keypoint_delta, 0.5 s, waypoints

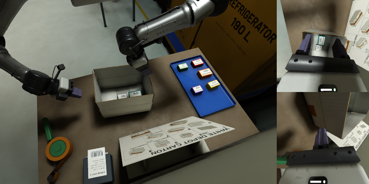R -262 622 338, 66 74 13, 73 -67 15, 0. L 43 535 433, 43 90 9, 21 0 -98, 64. Base. Camera 808, 2 87 49, 100 -2 0

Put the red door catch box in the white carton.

R500500500 L620517562478510487466511507 B500500500
